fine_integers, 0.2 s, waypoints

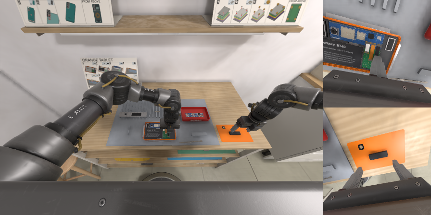R 415 -472 79, 0 0 -100, 1 -100 0, 86. L 433 -47 27, 0 0 -100, 1 -100 0, 0. Base. Head 0 52. Camera 126 -1 669, 61 0 -79, 0 -100 0
41479,-47174,7935,31387,122,-46,8560,43294,-4730,2719,31409,133,39,0,0,0,0,-1,9085

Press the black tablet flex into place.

41513,-47167,7950,31382,57,4,8560,41408,-4751,3203,31462,4,215,0,0,-1,-1,-5,9082
